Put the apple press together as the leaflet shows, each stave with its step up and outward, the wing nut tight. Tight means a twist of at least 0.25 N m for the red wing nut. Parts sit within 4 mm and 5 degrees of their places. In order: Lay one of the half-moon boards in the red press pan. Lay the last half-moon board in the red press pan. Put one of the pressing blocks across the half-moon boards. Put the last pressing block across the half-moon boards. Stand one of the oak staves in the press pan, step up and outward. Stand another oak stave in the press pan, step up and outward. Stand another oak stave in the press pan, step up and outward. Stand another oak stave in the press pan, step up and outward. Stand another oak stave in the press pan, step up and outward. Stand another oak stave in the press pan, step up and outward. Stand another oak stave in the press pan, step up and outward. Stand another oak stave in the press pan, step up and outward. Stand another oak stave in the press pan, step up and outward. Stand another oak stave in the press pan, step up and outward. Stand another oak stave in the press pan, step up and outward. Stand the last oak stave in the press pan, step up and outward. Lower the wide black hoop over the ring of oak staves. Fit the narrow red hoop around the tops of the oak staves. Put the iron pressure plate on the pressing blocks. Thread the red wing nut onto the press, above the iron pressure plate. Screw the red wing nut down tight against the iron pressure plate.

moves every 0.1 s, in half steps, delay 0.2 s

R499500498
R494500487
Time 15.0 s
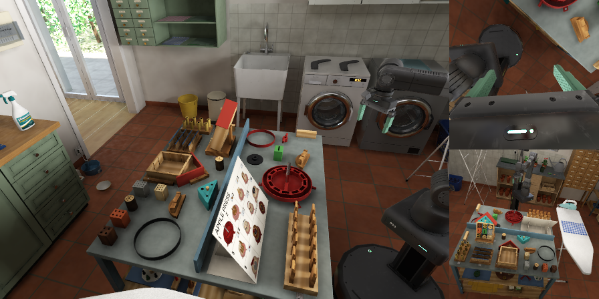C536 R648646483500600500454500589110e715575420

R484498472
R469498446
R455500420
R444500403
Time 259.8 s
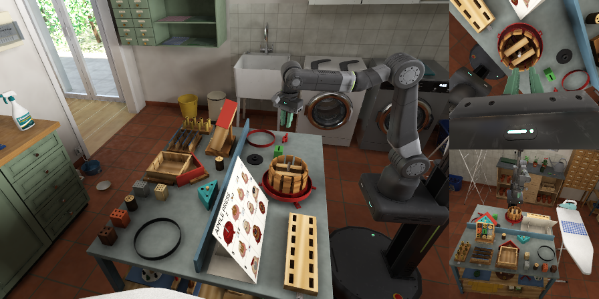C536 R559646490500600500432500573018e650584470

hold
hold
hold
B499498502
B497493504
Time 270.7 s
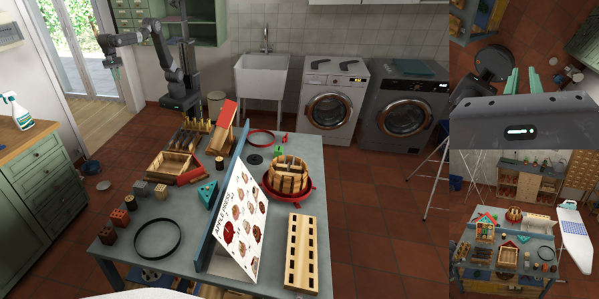C536 R324645643501600500407500463018e371584722

B508479503
B507481503
B506484502
B505487502
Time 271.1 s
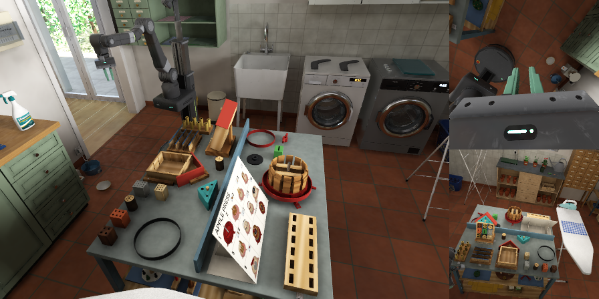C536 R313645643501600500408500462018e361584723

B503491502
B502494501
B501497500
hold
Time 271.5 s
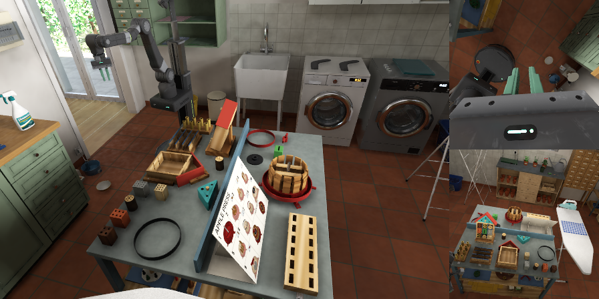C536 R309645644501600500408500461018e357584723

hold
hold
B503499502
B507496506
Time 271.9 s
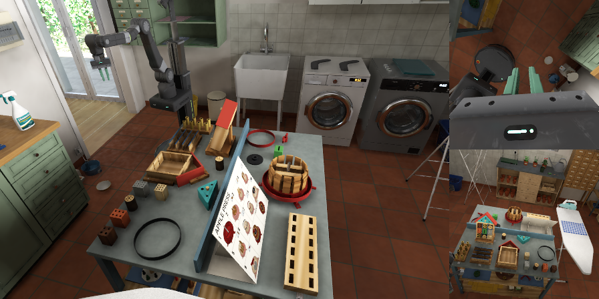C536 R309645644500600500408500461018e356584723

B512493510
B518490514
B523488519
B527486523
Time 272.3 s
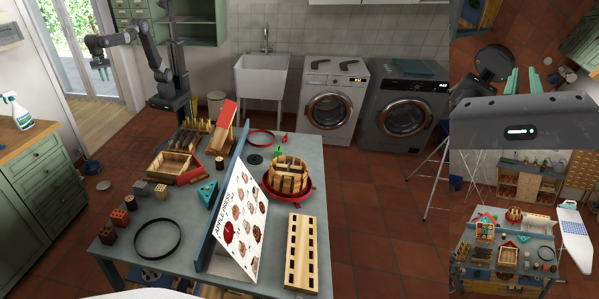C536 R309645640500600500409500459018e353584719

B532484526
B537482530
B541479533
B544477536
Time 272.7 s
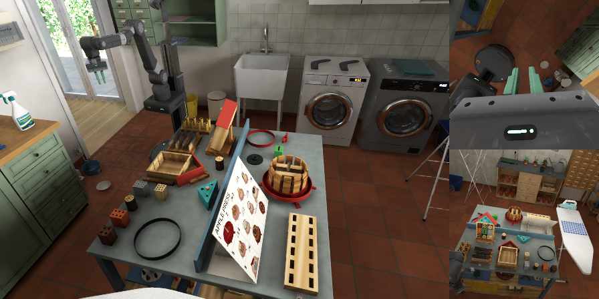C536 R308645626500600500412500453018e346584708

B548476539
B552475542
B555473545
B557472547
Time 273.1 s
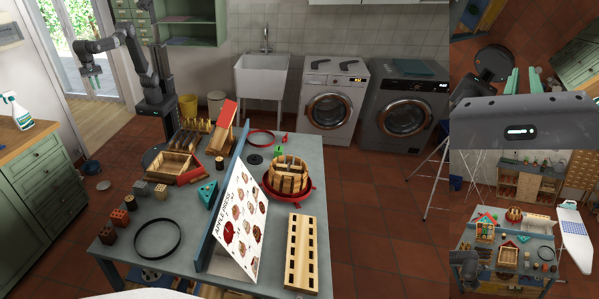C536 R308645604501600500418500443018e336584689

B560471548
B562470550
B563470551
B564470552
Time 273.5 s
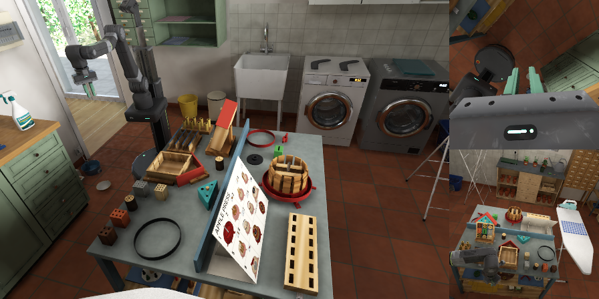C536 R312645577501600500427500431018e327584664

B564469552
B565468553
B565469552
B564469552
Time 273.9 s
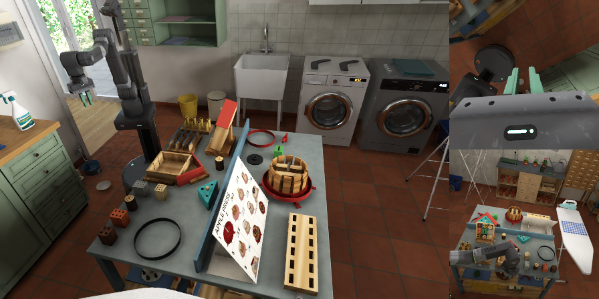C536 R321645548501600500439500420018e322584637

B562470551
B561470550
B559471548
B557472546
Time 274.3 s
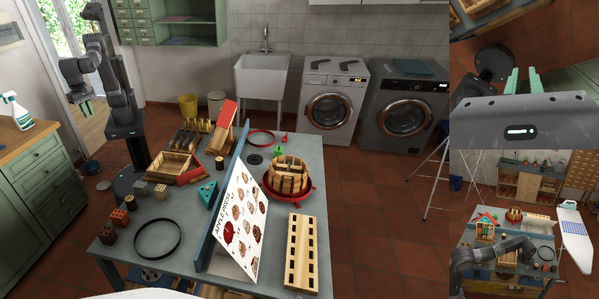C536 R335645521501600500453500412018e321584609

B554474544
B551475542
B548476539
B544478536
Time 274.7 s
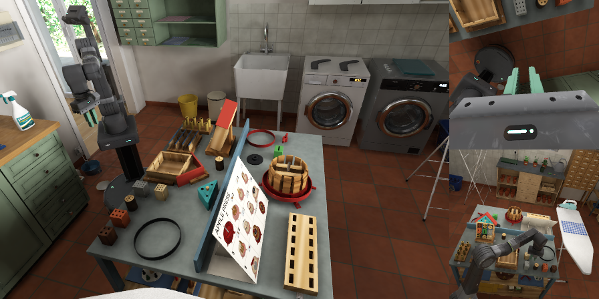C536 R350645499501600500466500406018e324584586

B540480532
B536482529
B531484526
B526486522
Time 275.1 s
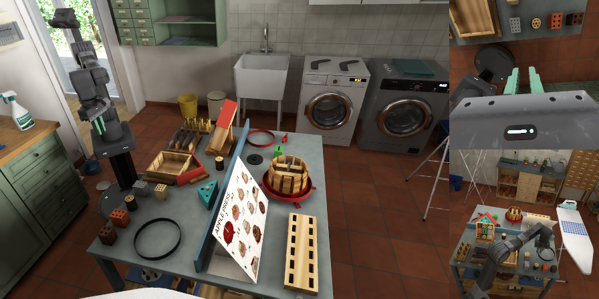C536 R364645484501600500476500403018e329584568

B522489518
B517491514
B512494509
B506496505
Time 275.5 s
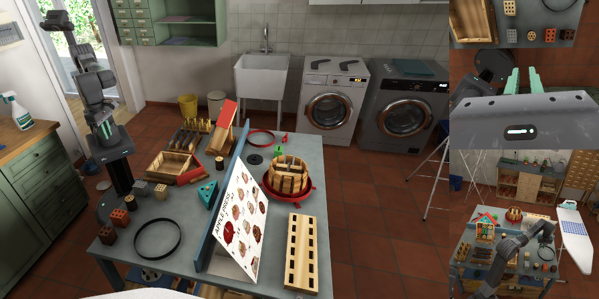C536 R373645476501600500483500401018e332584559

hold
hold
hold
hold
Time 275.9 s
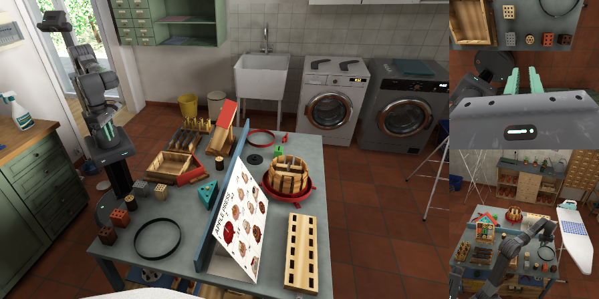C536 R375645475501600500484500401018e332584557

hold
hold
R509514496500500500508
R523534487500498500500
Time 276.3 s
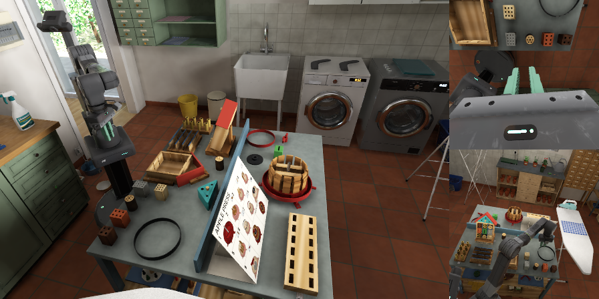C536 R375645475501600500484500401018e332584557

R542560476500496500500
R555578467500496500500
R562590463500496500500
R562592463498496501500
